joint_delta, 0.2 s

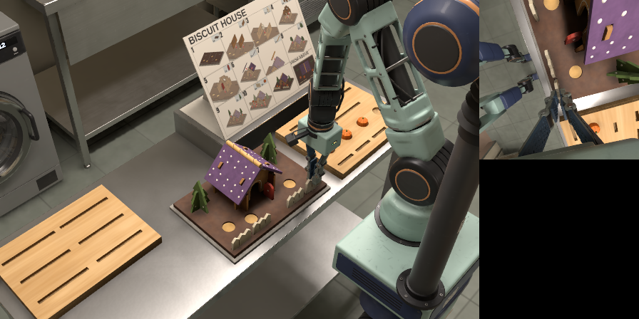R joints -5 29 -21 137 33 17 46, 344 -85 69, 1 -2 -100, 100 -3 1, 7. Torso joints 451. Base. Camera -288 825 1196, 50 -51 -70, -71 -71 0

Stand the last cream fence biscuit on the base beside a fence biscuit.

R510508512499507491494501 B500500500
